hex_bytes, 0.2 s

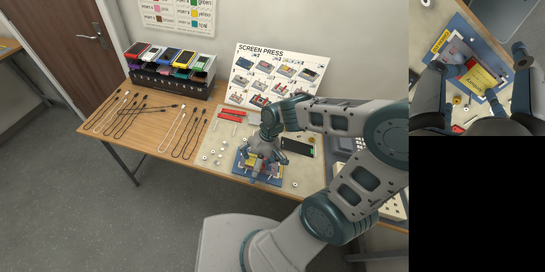R 211 636 360, 0 100 1, -95 0 33, 58, tips 0 -39 157, 97 0 156, 0 38 157, -97 0 156. Base. Camera 691, 0 80 60, 100 0 0

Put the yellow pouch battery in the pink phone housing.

80B80584A7CC8407E3BBE800800800800800800800800800800800800800800800
